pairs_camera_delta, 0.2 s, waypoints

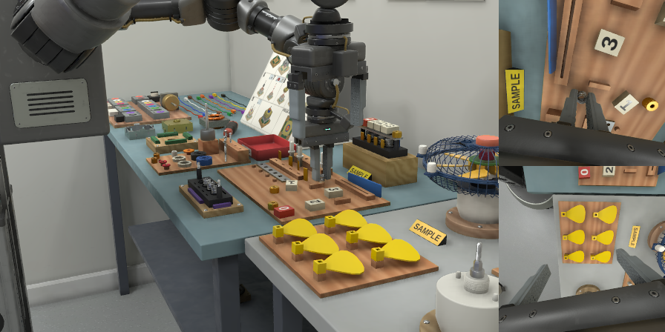R 122 -65 920, 3 96 29, 81 -19 55, 110. L 159 18 1319, 3 96 28, -93 13 -34, 16. Base. Camera 1274, -3 -96 -28

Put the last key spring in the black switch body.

R: position x=+0 y=+0 z=+0 | L: position x=-2 y=-28 z=-8 rotation rx=+0.3 ry=+0.0 rz=+0.2 grip=-16 | base forward=+0 left=+0 turn_left=+0.0
